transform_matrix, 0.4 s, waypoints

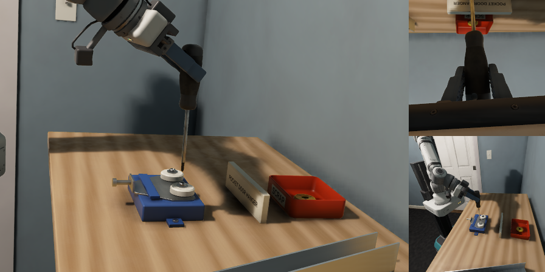R 589 -63 233, 70 42 -58, -53 85 -2, 33. Base. Camera 718 -920 344, -11 96 -24, 99 14 10
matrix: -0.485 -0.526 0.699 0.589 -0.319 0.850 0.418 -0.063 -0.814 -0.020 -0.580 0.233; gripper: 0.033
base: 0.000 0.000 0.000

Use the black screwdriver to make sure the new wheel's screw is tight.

matrix: -0.347 -0.838 0.421 0.571 -0.564 0.545 0.621 -0.030 -0.750 -0.022 -0.662 0.247; gripper: 0.000
